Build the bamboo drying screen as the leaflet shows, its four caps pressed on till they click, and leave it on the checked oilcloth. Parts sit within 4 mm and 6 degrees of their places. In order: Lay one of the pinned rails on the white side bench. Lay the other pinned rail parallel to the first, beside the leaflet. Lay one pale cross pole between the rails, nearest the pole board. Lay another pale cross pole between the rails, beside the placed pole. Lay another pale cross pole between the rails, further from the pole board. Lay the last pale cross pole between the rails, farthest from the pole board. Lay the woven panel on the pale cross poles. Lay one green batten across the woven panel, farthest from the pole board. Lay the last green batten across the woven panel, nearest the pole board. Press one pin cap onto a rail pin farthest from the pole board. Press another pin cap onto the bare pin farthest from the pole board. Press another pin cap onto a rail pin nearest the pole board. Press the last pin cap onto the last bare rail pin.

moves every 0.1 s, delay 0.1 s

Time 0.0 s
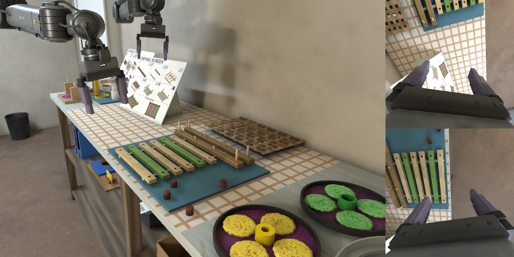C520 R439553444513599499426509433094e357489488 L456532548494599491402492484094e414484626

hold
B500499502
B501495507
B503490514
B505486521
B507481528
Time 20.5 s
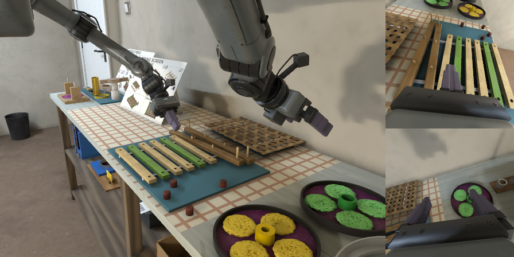C520 R566553409574557536544500410094e494470322 L484585491546558433417500444000e389501548

L500500500
L505500498
L514500495500498500500
L523502491500497500535
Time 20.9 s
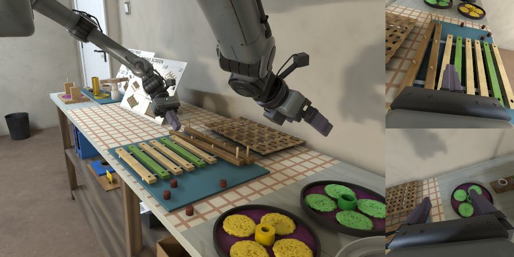C520 R565554409574557536544500410094e494470322 L485585491546558433417500444000e390501548

L530505488500496500500
L533506487500496501500
L532506487500496501500
L527504490500496500500
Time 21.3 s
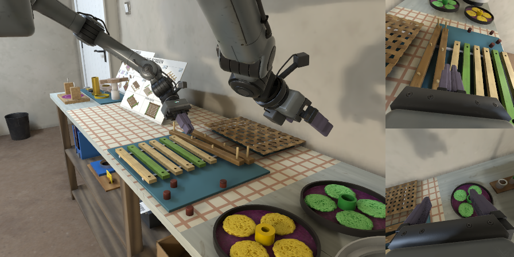C520 R566554409574557536543500410094e494470322 L497587486549558435420500440012e399504542

L520504493500497500500
L512503496
L505501498
hold
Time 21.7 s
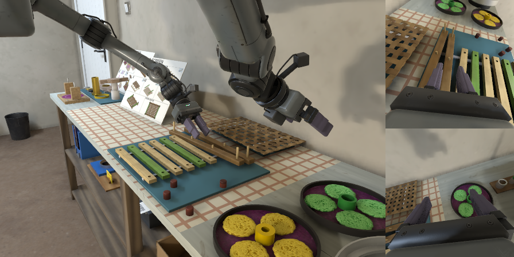C520 R566554409574557536544500410094e494470322 L506589483551558437423499437035e406506536

hold
hold
L500506500
L500512500
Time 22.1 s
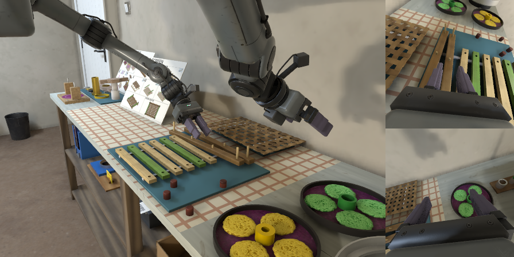C520 R566554409574557536544500410094e494470322 L506588483551558437423499437035e406506536

L500515499
L500514499
L500512500500499499500
L500511501
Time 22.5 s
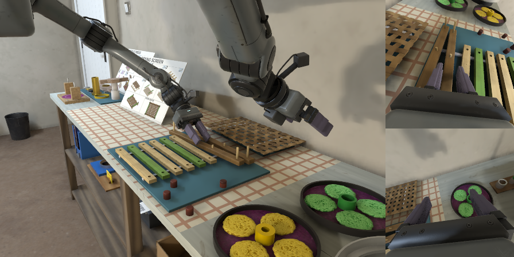C520 R566554409574557536544500410094e494470322 L507594482551558437423499437035e408509532

hold
L501501500
hold
L500500500500500500465
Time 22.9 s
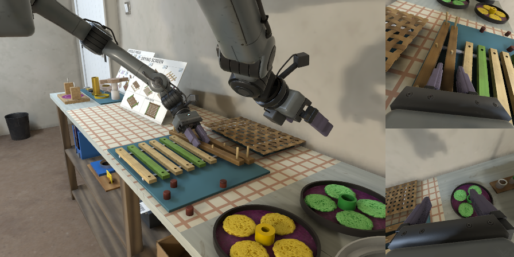C520 R566554409574557536544500410094e494470322 L507597482552558437423500436035e408511531

hold
hold
hold
hold
hold
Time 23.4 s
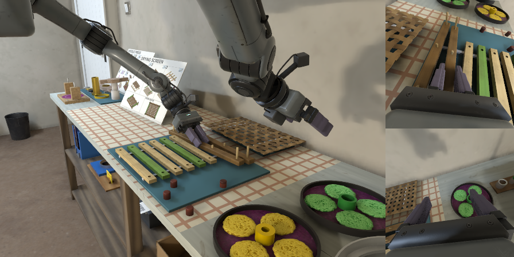C520 R566554409574557536544500410094e494470322 L507597482552558437423500436026e408511531

hold
hold
L500490500
L498480501
L488476507
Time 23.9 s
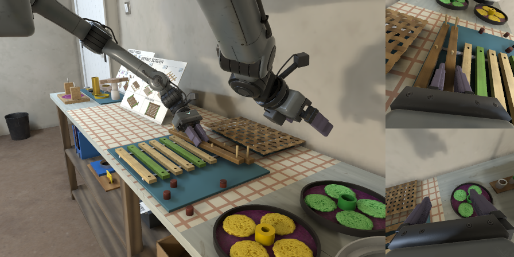C520 R566554409574557536544500410094e494470322 L506594482552558437423500436025e407510532

L474478511500501500500
L461483516500502500500
L456488518
L454494519499502500500
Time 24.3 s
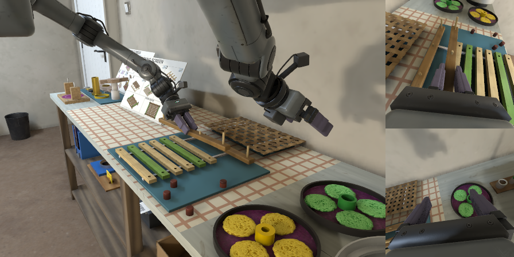C520 R566554409574557536544500410094e494470322 L494586488551558437422500437025e397504543

L453498519
L453501519500502500500
L453503520
L453504520
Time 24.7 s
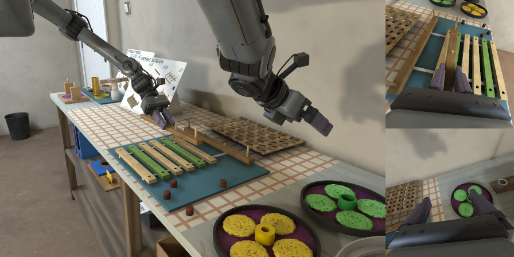C520 R566554409574557536544500410094e494470322 L473585496550558436421500439025e379500552

L453504519499502500500
L453503519
L453503520500502500500
L453504520
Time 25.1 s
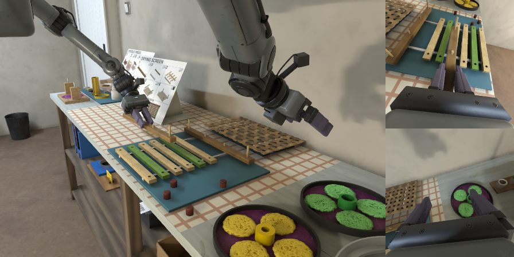C520 R566554409574557536544500410094e494470322 L452587505549558435420500440025e363495556

L454504519
L454503519500501500500
L453504520500502500500
L453505520
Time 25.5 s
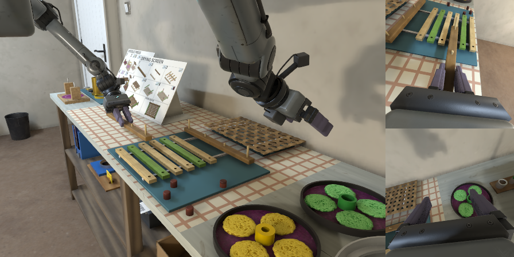C520 R566554409574557536544500410094e494470322 L432588514548558434419500442025e348489556

L454506519499502500500
L454508519
L456511519500501501500
L461513516
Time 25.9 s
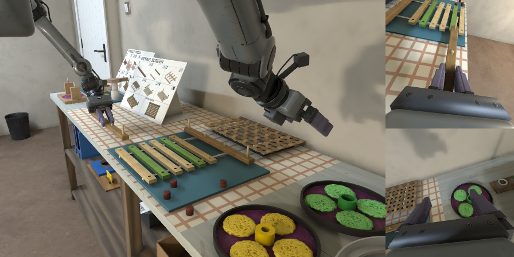C520 R566554409574557536544500410094e494470322 L411591522546558433418500443025e338484555

L468513513500501500500
L477510510
L485507507500501500500
L492504503
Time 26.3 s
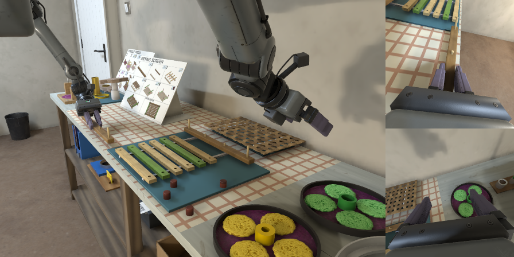C520 R566554409574557536544500410094e494470322 L399596527545558432417500444025e335484554

hold
hold
L500500500
L500501501
L500505501
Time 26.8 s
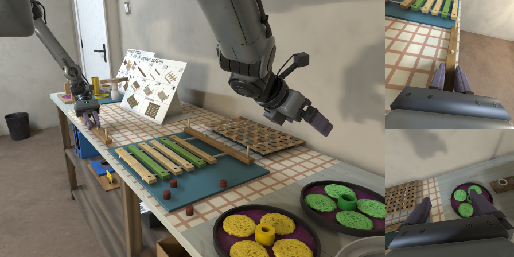C520 R566554409574557536544500410094e494470322 L397597528545558432417500445025e335484554

L501509500501499500500
L501510500
L500507501500499499510
L500503501
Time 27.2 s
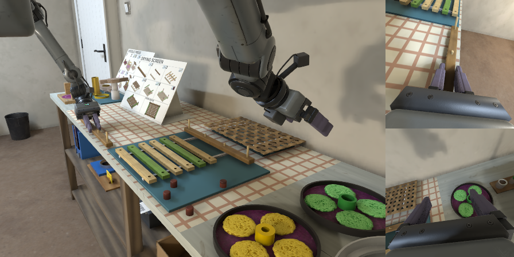C520 R566554409574557536544500410094e494470322 L398600528545558433417500444025e336486554

L500501500500500500500
hold
hold
hold
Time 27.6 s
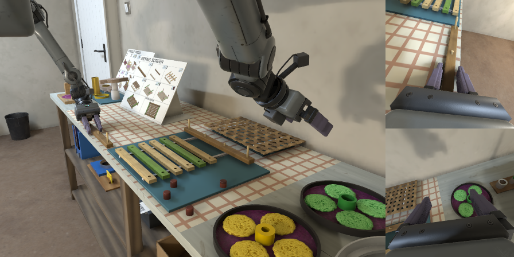C520 R566554409574557536544500410094e494470322 L397601528546558433417500444035e336487554

hold
hold
L500489500
L503480499
L515479496
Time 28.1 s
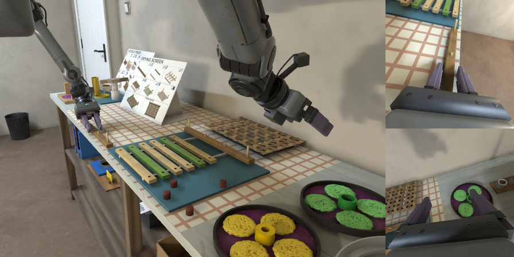C520 R566554409574557536544500410094e494470322 L398598528546558433417501444035e336486554

L529483490501500501500
L540487484
L546491482501500501500e519503505
L548494482502500501500
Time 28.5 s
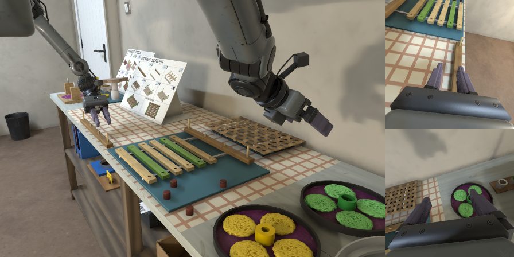C520 R566554409574557536544500410094e494470322 L411591523545559433417500444035e336483555

L549495483502500501500
L548496482501500501500
L548497482501500501500
L548498482502500501500
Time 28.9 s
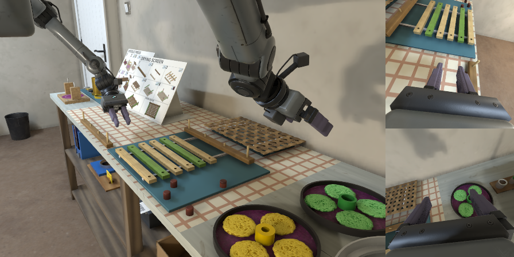C520 R566554409574557536543500410094e494470322 L432589515544561435417500444035e348487557

L548498482502500501500
L548498482502500501500
L548497482
L548497482501500501500
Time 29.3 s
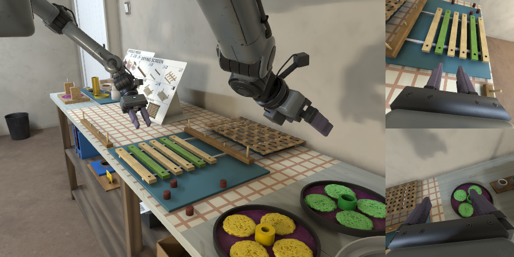C520 R566554409574557536543500410094e494470322 L454588507543564436417500444035e363493556

L548498482502500501500
L548498482502500501500
L547498482502500501500
L548497482502499501500
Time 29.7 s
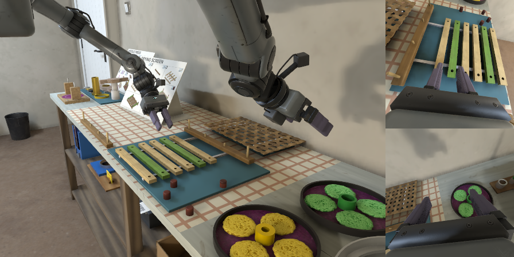C520 R566554409574557536543500410094e494470322 L475587499542566438417500444035e381497552

L548498482502499501500
L548498482502500501500
L548499482502500501500
L547501483502500501500
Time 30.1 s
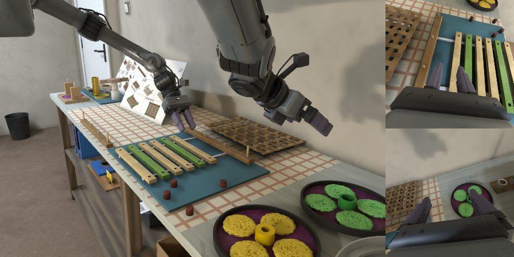C520 R566554409574557536543500410094e494470322 L496587491541568439417500444035e400499544

L546503483
L541504485501500501500
L534505487
L526504491502499500500
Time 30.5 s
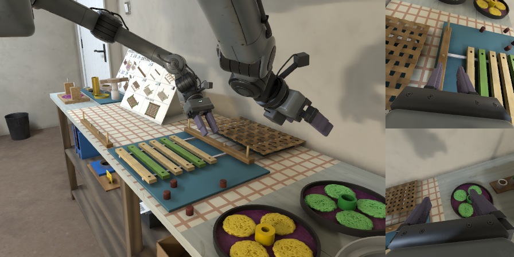C520 R566554409574557536543500410094e494470322 L515588484540570440417499444035e419500528

L518503494
L509501497
hold
hold
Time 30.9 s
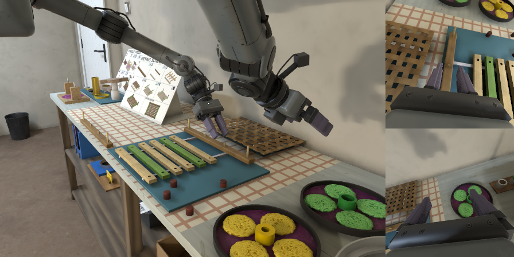C520 R566554409574557536544500410094e494470322 L522589481540570441417500444035e426501518

hold
L500507500500500501500
L500513500
L500515499
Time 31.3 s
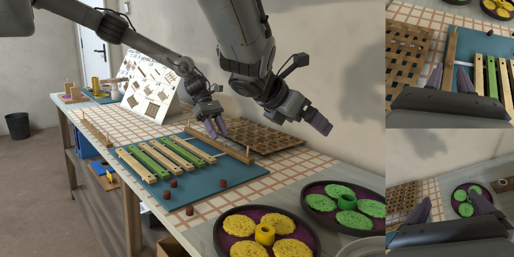C520 R566554409574557536544500410094e494470322 L522591482539571442417500444035e427501517

L500515501
L500514501
L500511500
L500506500
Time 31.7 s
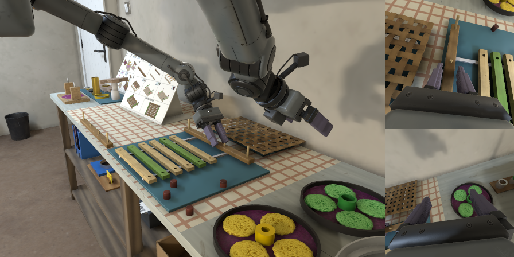C520 R566554409574557536544500410094e494470322 L522597482539571442417500444035e429505510

hold
hold
L500500500500500500465
hold
hold
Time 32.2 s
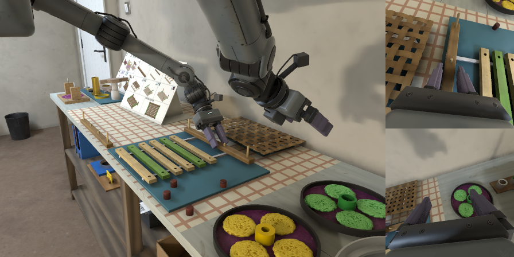C520 R566554409574557536544500410094e494470322 L522598482539571441417500444035e429505508

hold
hold
hold
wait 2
L500489501
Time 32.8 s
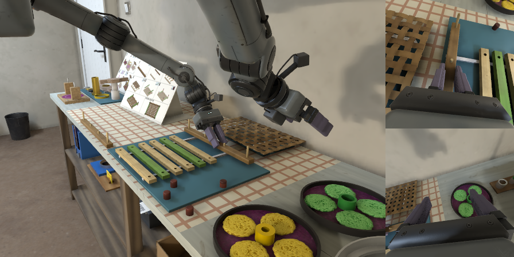C520 R566554409574557536544500410094e494470322 L522598482539571441417500444025e429505508

L498478503
L489474513
L477477523
L467483531
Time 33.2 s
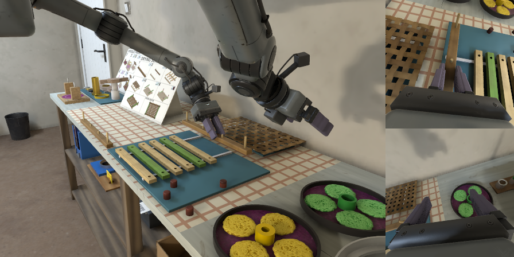C520 R566553409574557536544500410094e494470322 L518589485540571442417500444025e425501519

L462489536
L460496537
L461500537
L461503537
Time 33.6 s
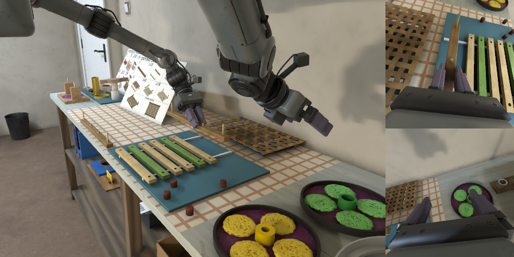C520 R566554409574557536544501410094e494470322 L502586501540571442417500444025e410497539

L461504537
L461505538
L461505538
L461504537
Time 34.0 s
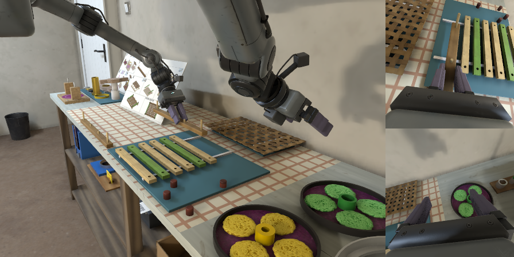C520 R566554409574557536544500410094e494470322 L485587517540571442417500444025e395494549

L461504537
L461505537
L461505537
L461508537
